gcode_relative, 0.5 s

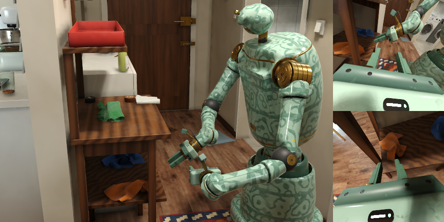R 550 2 595, 82 1 -57, 1 -100 -1, 35. L 487 211 667, 0 -98 -18, -100 0 1, 44. Base. Camera 848 1419 1324, -18 -93 -31, -98 19 0

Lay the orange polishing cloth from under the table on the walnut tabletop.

T1 G91 G1 X0.1 Y0.2 Z-44.6
T2 G91 G1 X0.0 Y0.2 Z-44.3
